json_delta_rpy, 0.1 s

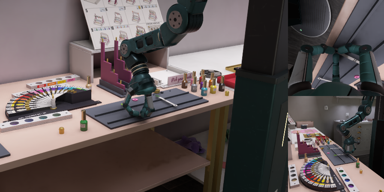R 335 -12 14, 0 0 -100, 96 -26 0, 10, tips 0 -13 136, 13 7 136, -11 7 136. Base. Camera -497 1040 564, 58 -74 -33, -78 -63 4

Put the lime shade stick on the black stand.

{"arm": {"position": {"x": 0.6, "y": 0.8, "z": 4.0}, "grip": 0.00}}
